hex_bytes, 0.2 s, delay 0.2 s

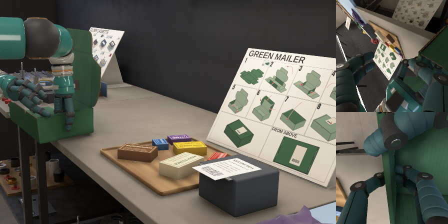R -292 346 1286, 6 99 -8, -51 10 85, 3, tips 0 -10 144, 12 10 145, -12 10 145. L -340 272 1219, 87 38 -32, -2 67 74, 68, tips 0 43 144, 12 -43 145, -12 -43 146. Base. Camera 385, 0 23 97, 100 -1 0

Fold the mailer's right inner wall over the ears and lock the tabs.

7FD8007DC7E77EE7FDFF68008008008008008008008008007D87CD7EE8008008002D38007F3805800800800800800800800800800
